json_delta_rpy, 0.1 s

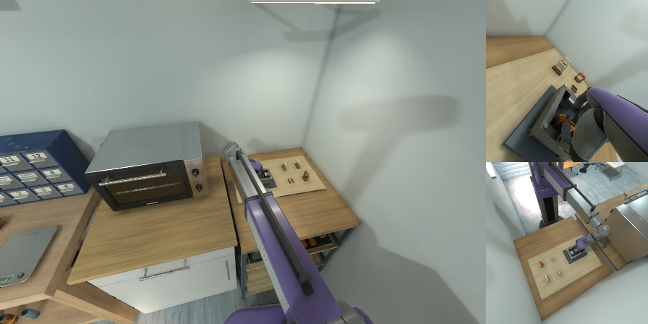R 733 37 68, -13 -8 -99, 10 -99 7, 0, tips 18 36 104, 19 58 104, 7 32 71, -8 29 64, -17 31 56. Base. Camera 41 164 787, 75 -6 -66, -8 -100 0

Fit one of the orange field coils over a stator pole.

{"arm": {"position": {"x": -0.4, "y": 2.3, "z": 0.0}}}
